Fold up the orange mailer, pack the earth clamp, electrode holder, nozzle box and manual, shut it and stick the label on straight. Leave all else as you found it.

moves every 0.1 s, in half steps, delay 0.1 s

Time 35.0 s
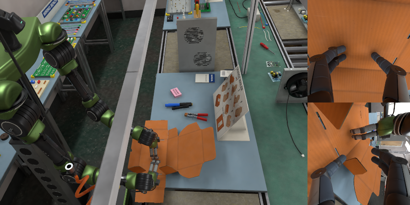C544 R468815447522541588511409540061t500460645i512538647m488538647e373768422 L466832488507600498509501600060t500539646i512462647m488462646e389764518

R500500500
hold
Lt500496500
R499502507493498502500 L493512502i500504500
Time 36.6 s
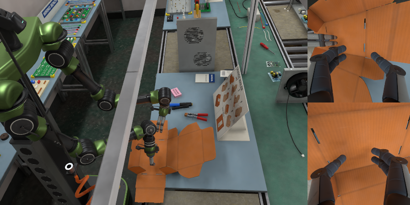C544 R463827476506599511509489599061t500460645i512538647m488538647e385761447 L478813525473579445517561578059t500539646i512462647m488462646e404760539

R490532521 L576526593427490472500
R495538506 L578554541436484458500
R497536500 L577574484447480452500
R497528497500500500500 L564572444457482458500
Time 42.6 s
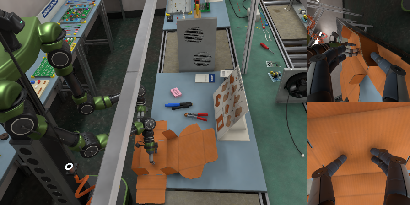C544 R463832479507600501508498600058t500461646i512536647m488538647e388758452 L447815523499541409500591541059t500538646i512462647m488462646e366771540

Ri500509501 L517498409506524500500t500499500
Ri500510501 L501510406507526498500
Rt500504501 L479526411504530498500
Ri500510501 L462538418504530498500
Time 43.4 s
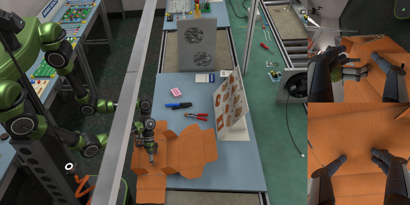C544 R463832479507600500508499600059t500462645i512536646m488538647e388758452 L444820499474546415514589544059t500538645i512462647m488462646e371770538

L505498504500498500500
Rt500502501 L525482516499490502500t500503500
Ri500513502 L542474541496480502500t500504500
Ri500513501 L549472566494474500500t500503500
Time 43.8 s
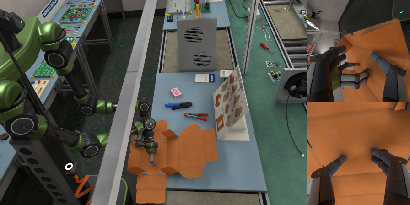C544 R463832479507600501508499600058t500462645i512536646m488538647e388758452 L444820499474547416514588544059t500538645i512462647m488462646e371770538

Ri500514501 L549476587494472500500
L545482596494472500500
Rt500501501 L538486591496476502500t500499500
L531490574496480502500
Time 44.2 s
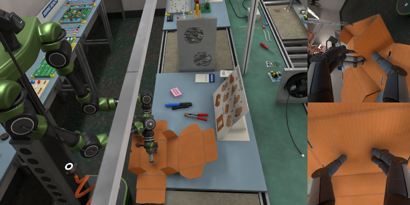C544 R463832479507600500508499600060t500462646i512538646m488538647e388758452 L452816512487544411507590543061t500541645i512462647m488462646e374770540

L519494548
hold
hold
hold
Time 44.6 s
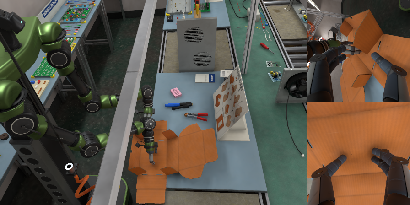C544 R463832479507600500508499600060t500461646i512539646m488538647e388758452 L455815520493542410503591542060t500540645i512462647m488462646e376770542

hold
Rt500501501 L477490502499492504500
Ri500511502 L451484503497486510500
L412486504491478516500
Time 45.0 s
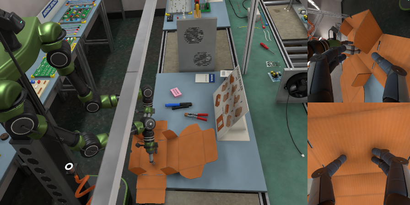C544 R463832479507600500508499600060t500461646i512539646m488538647e388758452 L454814520494542409501591542060t500540645i512462647m488462646e372770541

Rt500501500 L388498502484474518500
Rt500501500 L388520502478476513500
L405538498476480503500
L437540488480488499500
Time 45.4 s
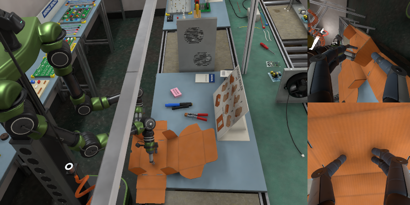C544 R463832479507600501508498600060t500461645i512538647m488538647e388758452 L437815521503534406489594533060t500540645i512462647m488462646e356771536

L464530475
Ri500511501 L483516462494496498500
L493504452
L502492454501498498500
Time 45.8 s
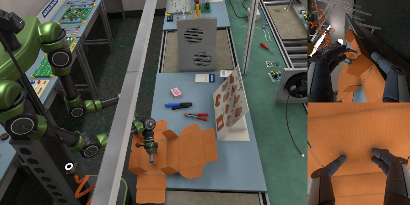C544 R463832479507600501508498600060t500461645i512538647m488538647e388759452 L431819517507527404489596526060t500540645i512462647m488462646e351771534

L512480461503498497500
L525472474503496497500
L533470486502494494500
Ri500510501 L536472501502492494500
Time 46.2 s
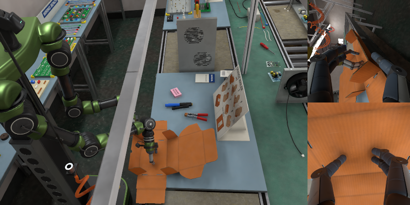C544 R463832479507600501508498600060t500461645i512539647m488538647e388758452 L433816510510528405490596527060t500540645i512462647m488462646e349771535

L531480513502494494500
L515490531503494497500
L500502552501496496500
L496518573498494496500t500499500
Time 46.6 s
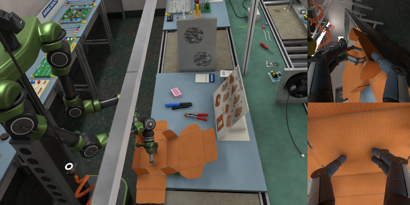C544 R463832479507600501508498600060t500461645i512539647m488538647e388758452 L437813513514529405491596528060t500540645i512462647m488462646e350771535

L499534591494494495500
L507552609488492495500
L514568619484490494500
L517574628480488493500
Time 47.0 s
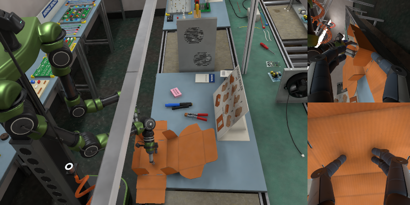C544 R463832479507600501508498600060t500461645i512539647m488538647e388758452 L437817526518526405493597525060t500539645i512462647m488462646e354771535

L517574625481486492500
Rt500500501 L513562608484488494500
L512550584488490495500
Ri500510501 L514532551493492496500
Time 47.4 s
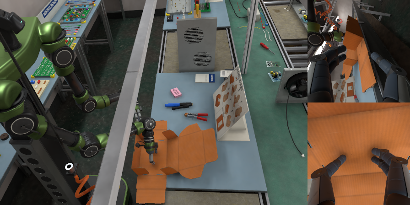C544 R463832479507600501508498600061t500461645i512538647m488538647e388759452 L440830548526513404496599512060t500539645i512462647m488462646e369770547

Rt500501501 L522518524
Ri500510501 L530508502
L536502491
L539500488
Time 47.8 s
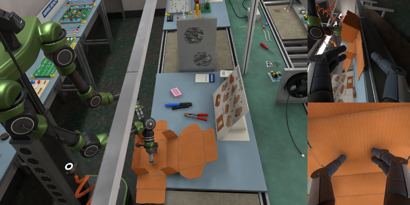C544 R463832479507600501508499600061t500460645i512538647m488538647e388758452 L443833552528510405497600509060t500539645i512462647m488462646e373769551

L536496489
L526482491504500501500
L515464492509500502500
L505440488510502503500
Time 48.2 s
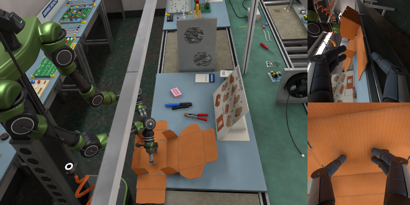C544 R463832479507600501508499600061t500460646i512538646m488538647e388758452 L450831551528511405497599511060t500539645i512462647m488462646e375769552

L500422482510504503500
L502410473502512501500
L506406465496520499500
Rt500502501 L509408455487524497500
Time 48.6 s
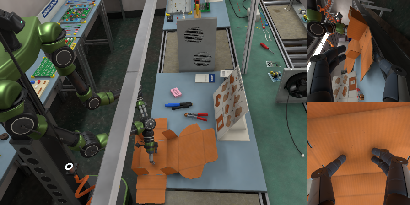C544 R463832479507600501508499600061t500461646i512538646m488538647e388758452 L450819548525516404496599515060t500539645i512462647m488462646e372770547

L511416444483526496500
L512428431478528495500
L512440421478528492500
L516454411477530491500
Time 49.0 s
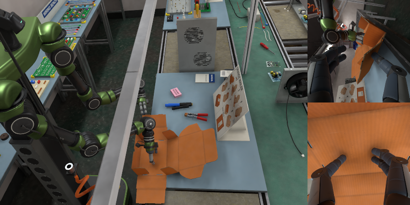C544 R463832479507600500508499600061t500461646i512538646m488538647e388758452 L451806539511507401500600507060t500540645i512462647m488462646e374769547

L516466404477530491500t500499501
L511480407481524492500
L505492420484514494500
L501498462493506496500
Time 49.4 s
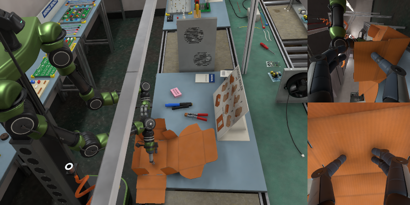C544 R463832479507600500508499600060t500461646i512538646m488538647e388758452 L453800524495495400505600495059t500539646i512462647m488462646e378769546

L499500507500500500500
Ri500509501 L496504554510490503500t500501500
L491512582516478509500
L486526593521472510500
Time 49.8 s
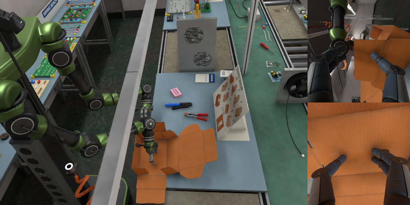C544 R463832479507600500508499600060t500461646i512539646m488538647e388758452 L453800525496496400505600495059t500538646i512462647m488462646e377769546

L486538593522472511500t500501499
Rt500501500 L486544578519476508500
L490544558516480506500
L494532532
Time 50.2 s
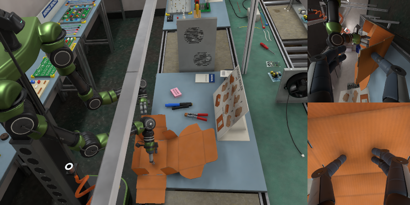C544 R463832479507600500508499600060t500461646i512538646m488538647e388758452 L451807540512507401500600507060t500540645i512462647m488462646e374769548

hold
Ri500509502
Rt500502501 L500502500
hold
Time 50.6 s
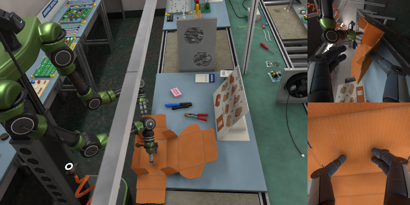C544 R463832479507600501508498600061t500461645i512538647m488538647e388758452 L451810543515510402498599510060t500540645i512462647m488462646e373770548

hold
R496500499t500492501i500519501m500508500
R496478499503502500500t500481501i500530499m500517500 L500500500
R506468500511514499500t500469499i500541495m500524500 L501500508507502501500
R517464501520532498500t500466497i500530495m500527500 L503498518516508503500
R526474501530550502500t500483499i500512499m500517500 L515482523533518504500
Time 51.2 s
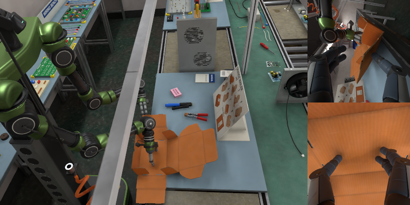C544 R463829479507600504512496599108t500439646i512570646m488556647e388759451 L451810544515512402498599512060t500540645i512462647m488462646e374770548

R534484503539564504500t500492499i500499502m500512499 L530468520552528507500
R541488504544572506500t500500501i500494503 L545452512568532503500
R543492502546576508500i500495502 L552446497578532495500
R541488501545578512500 L550444472584532488500
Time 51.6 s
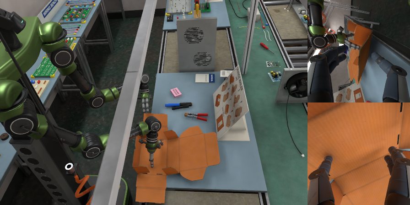C544 R468827480509598519540479589126t500425645i512576646m488572647e393757449 L455807547502535406498594535060t500540645i512462647m488462646e379768550

R537486497542578515500 L541450443584530485500
R534482494540578518500 L528476408584524490500
R532480493540578521500 L516510380582512496500
R531478492539578525500 L505546362577500500500
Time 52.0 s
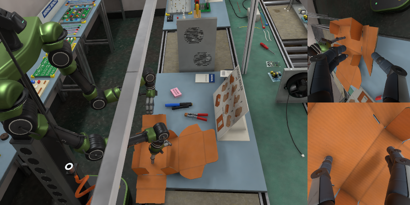C544 R476824481515591539579465551126t500425646i512573647m488573647e399754443 L462801538491578438513563576060t500540645i512462647m488462646e383768541

R529476491536578528500 L500570355569492499500
R529474488537578531500 L497584356561488494500
R529472485537576534500 L494588359556486487500
R528472482537574537500 L492584367547488482500
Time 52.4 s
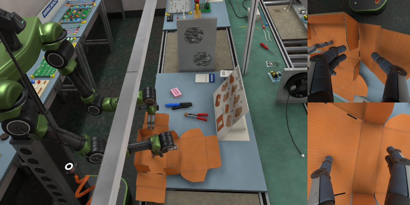C544 R480821480520586548595471511126t500425646i512573647m488573647e402753439 L463810519492594468511533594060t500540645i512462647m488462646e382768534

R529472478539572538500 L489580380541490480500
R529472475539570541500 L488566406530494481500
R531472473540568542500 L492556433520496486500t500499500
R532470469542566543500 L496546462511498491500
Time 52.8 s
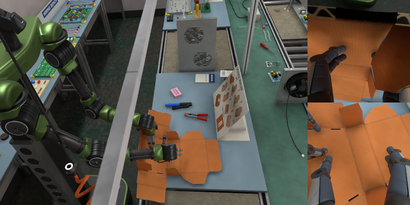C544 R486817477524579556594494467126t500425646i512573647m488573647e404752433 L462824499503600492507507599060t500540645i512462647m488462646e382767525

R531472466543564545500 L496544483
R532472462545562549500 L497538495
R531472461547560550500 L497534500
R531472458547556550500 L497522500
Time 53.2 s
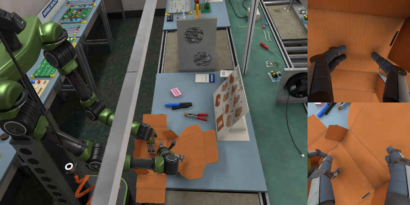C544 R492812471527571566570533436126t500425646i512573647m488573647e407750425 L462832495507600497506502600060t500539645i512462647m488462646e383767523

R531474458546552547500
R530480462540542542500 Lt500500501
R522486468532532533500
R500496482520520520500
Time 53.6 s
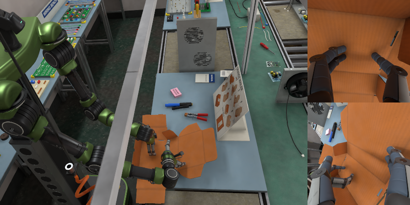C544 R497807465529561574538564433126t500425646i512573647m488573647e411746420 L462832494507600498506502600060t500540645i512463646m488462646e384766522

R474506494510510506500 Li500498501
R452506501506502490500 L497516503
R438498502506496471500 Lt500499501
R429490500508492457500 Lt500498502
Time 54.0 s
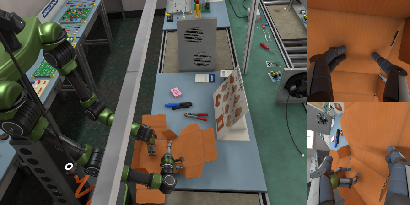C544 R494808463531557576531570435126t500425646i512573647m488573647e405751420 L462832494507600498506501600060t500540645i512463646m488462646e384766522

R423486500509488447500
R419492499508486441500 Li500498501
R416498500508486441500 Li500498501
R416506500507484440500m500501500
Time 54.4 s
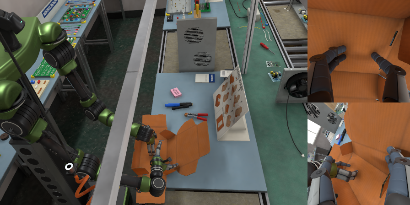C544 R483805463540544580553560440126t500425646i512573647m488572647e390761421 L462832495507600499506501600060t500539646i512463646m488462646e384766522

R416514500507484440500 Li500497501
R419524499504484440500
R422532499504484440500 Lt500499500
R429540500499488436500
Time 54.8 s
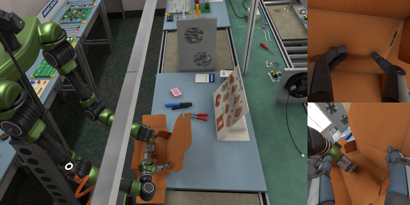C544 R468807462546525585577536448126t500425646i512573647m488573647e378766421 L462832495507600499506501600060t500539646i512463647m488462646e384766522

R438546502499492433500
R451546503497494439500
R466538503497496448500
R482526503497498466500
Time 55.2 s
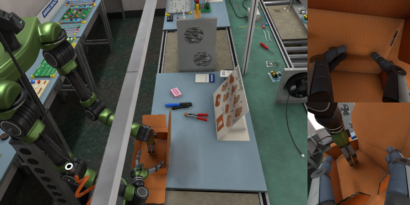C544 R459813462549509587587505451126t500425646i512573647m488573647e374767422 L462832495507600498506501600060t500539646i512463646m488462646e384766522

Li500496501
hold
hold
hold
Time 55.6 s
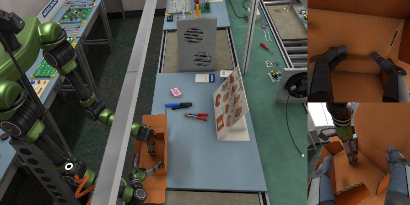C544 R458815463549504587587495451126t500425646i512573647m488574647e373767422 L462832495507600498506501600060t500539645i512463646m488462646e384766522

hold
R503504500t500508500i500492500m500492500
R506504500502502501500t500511500i500488500m500488500
R508504499500504500500t500511500m500488500 Lt500498500i500495501
R508504499t500510499i500490499m500489499
R507504498500504500500t500510500i500489500m500489500
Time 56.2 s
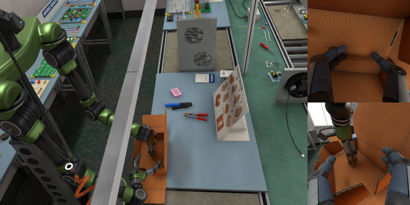C544 R458815462550505587587495450110t500435646i512562647m488563647e374767422 L462832495507600498506501600060t500539645i512462646m488462646e384766522

R507504498t500510500i500489500m500488500 Lt500498501
R507504498502504501500t500511500i500488500m500487500
R506504500t500510500i500489500m500488500
R506504500501504498500t500510500i500489500m500488500
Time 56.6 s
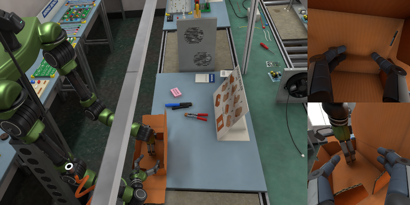C544 R459815462552505586586494449086t500447646i512550647m488551647e374767422 L462832495507600498506501600060t500539645i512462646m488462646e384766522

R506504500t500511500i500488500m500488500
R506504500501504498500t500511500i500488500m500488500
R506504500t500511500i500488500m500488500 Lt500499501
R506504500500504500500t500512500i500488500m500488500
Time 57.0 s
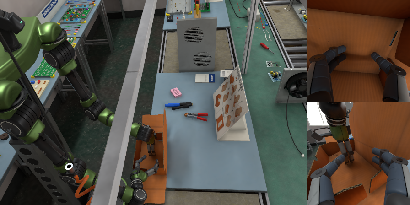C544 R461815461554504584584494447058t500461646i512535647m488537647e373767422 L462832495507600498506501600060t500539645i512462646m488462646e384766522

R506504500500504500500t500513500i500488500m500488500
R506504500500504500500t500513500i500488500m500488500
R506504500501504498500t500506500i500494500m500489500
R506504500501504498500t500507500i500495500m500495500
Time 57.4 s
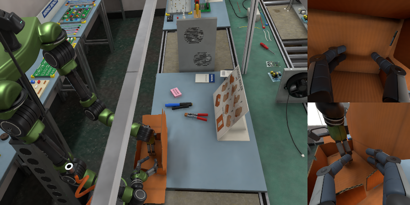C544 R462815461555504583583493445031t500476646i512522647m488525647e373768422 L462832495507600499506501600060t500539646i512462646m488462646e384766522

R506504500501504498500m500494500 L499514502
R506504500500504497500t500511496i500492497m500493497 L499494502
R506504500500504497500t500519492i500485495m500485495 L500470503i500495501
R506504500500504497500i500487496 L507438514494502500500t500499500i500496501
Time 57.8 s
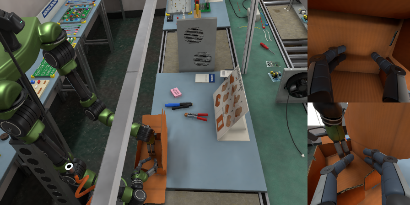C544 R463815460558503582582492443016t500484644i512516646m488518646e373768422 L462832495507600498506501600061t500539646i512460647m488462646e384767522

R504502498500504497500t500506498i500495499m500494499 L514406527493506499500t500500499i500502499
R501502498500506497500t500496502i500503501m500499501 L522386548490508499500t500501499i500504499
R503502500t500491504i500506502m500502502 L529378567484510500500
R504504498500506497500t500492503i500506502m500503501 L537386592476508503500
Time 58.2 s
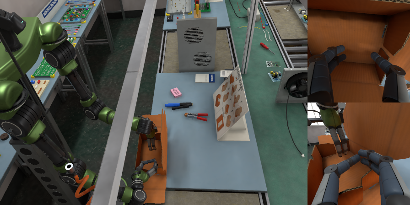C544 R464815460560503580580491441001t500493641i512509644m488511644e372768422 L465817499507600494509506599060t500539646i512460647m488462646e383767525

R507504498500506497500t500494503i500505502m500503501 L540402616469504505500
R507504498500508497500t500495502i500504501m500504501 L535426638458500509500
R506504500500506497500i500503501 L528450652448494511500
R506506500501506496500t500497501 L510474658437490512500
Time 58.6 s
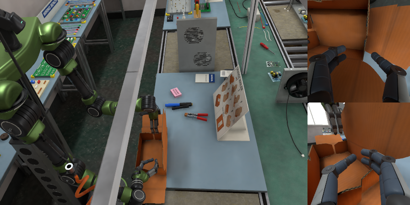C544 R465815459563502578578489438012t500485644i512515646m488513645e371768422 L471802517503597475510525596060t500539645i512461647m488462646e387767533

R507506501i500502500m500504501 L491494655429486513500
R507508501501504498500i500502500 L470512634422484512500
R506508502501504498500t500499500 L452526606416482512500
R506508502503504500500 L438538570414480511500
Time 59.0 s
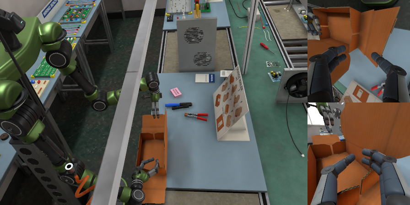C544 R466815459565501576576487436015t500483645i512516646m488513645e371768422 L470800538499582443502557582060t500539645i512462647m488462646e388766542

R507508501503504500500 L428544541413478507500
R507508501502504501500 L425550515416478497500
R508508499502506501500 L426550500421478488500
L436546492435478484500
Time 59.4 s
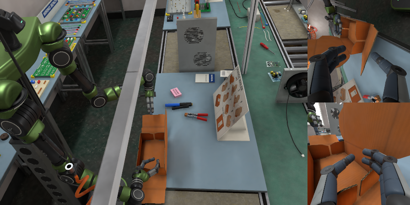C544 R467815459567500574574487434016t500482645i512517646m488514645e370768423 L460807547504546411491589546060t500539645i512462647m488462646e382768549

R507508498503504500500 L450536491452480483500
L470522492472486487500
L485510495485492493500
L495504496
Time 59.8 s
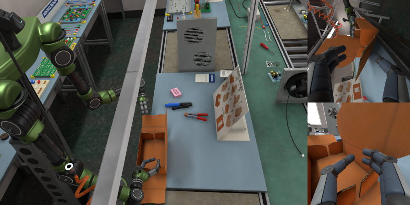C544 R467815459569500572572486432017t500482645i512517646m488514645e369769423 L451812545518515403497599514060t500539645i512462647m488462646e373770548

hold
hold
hold
R502508501503500503500 L503482484494506498500
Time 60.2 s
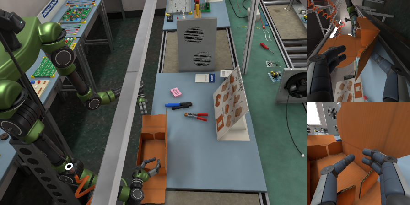C544 R468815459569500572572486432017t500482645i512517646m488514645e369769423 L450813545519513403497599512060t500539645i512462647m488462646e372770548

L509464468487514497500
L514446444481522494500
Rm500503501 L517442425478528492500
R501508498 L517448406477532491500
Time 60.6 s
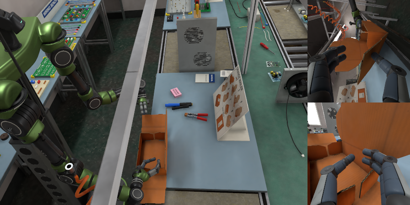C544 R468815459569500572571487431017t500482645i512517646m488514645e369769423 L452807539511506401500600506060t500539645i512462647m488462646e374769548

L518460399477532491500
L511476404481526492500
Rt500499500 L505490415485516493500
L499498433488506495500
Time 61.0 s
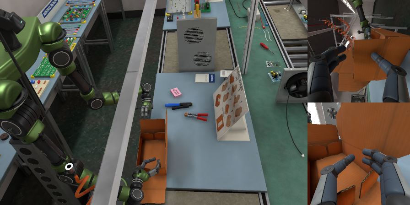C544 R468815459569500572571487431017t500482645i512517646m488515646e369769423 L454800524495494400505600493060t500539645i512462647m488462646e379769547

L496506452
L495514478494500500500
Rt500501500m500502501 L498522496494500500500
Rt500502500i500499500 L501532511494500500500
